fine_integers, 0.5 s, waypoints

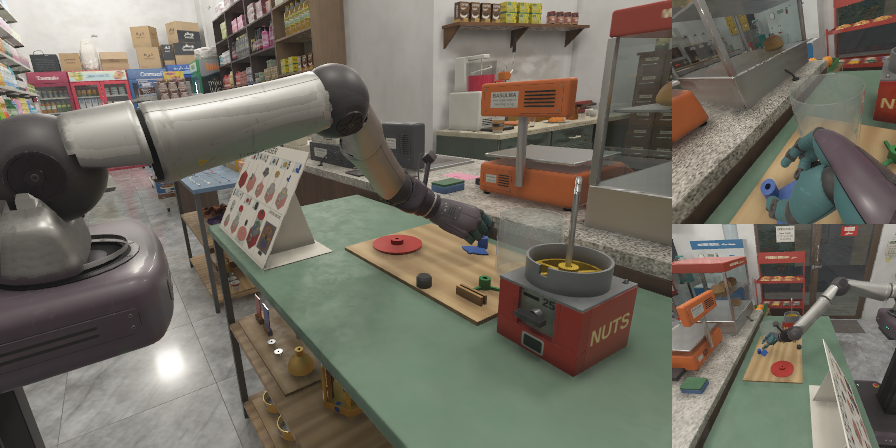R 835 96 67, 73 19 -65, 25 -97 0, 24, tips 14 20 124, 15 75 125, 6 43 74, -10 40 66, -21 39 60. Base. Camera 128 -511 391, 45 84 -31, 87 -50 -7
83505,9617,6689,-27389,-3551,-12578,2440,1449,1963,12440,1508,7458,12545,643,4350,7410,-977,4026,6581,-2142,3865,5979,0,0,0

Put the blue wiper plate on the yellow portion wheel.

86158,10311,3370,-27357,-3558,-12657,1661,1514,2580,12360,1548,6899,12462,627,4347,7458,-975,4025,6647,-2142,3965,5929,-8,-2,0
